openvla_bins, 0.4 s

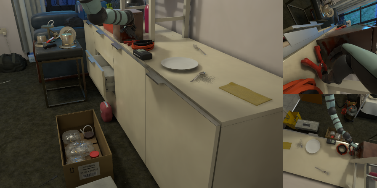R -50 -396 1814, 49 56 66, -49 -45 75, 54, tips 15 12 125, 24 82 126, 5 80 126, -11 40 66, -27 38 59. Base. Camera 1228, -1 -90 -44

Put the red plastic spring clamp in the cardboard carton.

128 145 138 128 144 136 148 128 128 128 128 128 128 128 129 128 128 128 128 128 128 128 128 128 128
